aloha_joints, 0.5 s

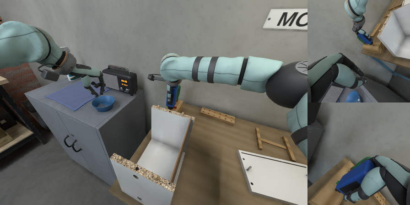R joints 114 43 -95 75 102 -91 115, 653 -123 173, 3 0 -100, 89 -46 3, 62, tips 12 2 104, 18 76 105, 3 77 105. L joints 110 76 -80 98 130 -66 15, 544 167 261, 6 -3 -100, -64 76 -7, 0, tips 12 -31 105, 14 -48 105, 6 -37 62. Torso joints 221. Base. Head -3 27. Camera 168 -5 481, 81 -5 -58, -6 -100 1
[1.926, 1.322, -1.388, 1.716, 2.273, -1.152, 0.257, 0.00, 0.012, -0.031, 0.105, 0.014, -0.048, 0.105, 0.006, -0.037, 0.062, 1.997, 0.747, -1.665, 1.317, 1.776, -1.590, 2.003, 0.77, 0.012, 0.002, 0.104, 0.018, 0.076, 0.105, 0.003, 0.077, 0.105, 0.221, 0.000, 0.000, 0.000, -0.060, 0.463]

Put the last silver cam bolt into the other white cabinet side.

[1.927, 1.323, -1.388, 1.717, 2.273, -1.152, 0.257, 0.00, 0.012, -0.031, 0.105, 0.014, -0.049, 0.105, 0.006, -0.037, 0.062, 2.040, 0.751, -1.642, 1.281, 1.834, -1.639, 1.968, 0.77, 0.013, 0.002, 0.104, 0.018, 0.077, 0.105, 0.003, 0.077, 0.106, 0.221, 0.000, 0.000, 0.000, -0.059, 0.463]
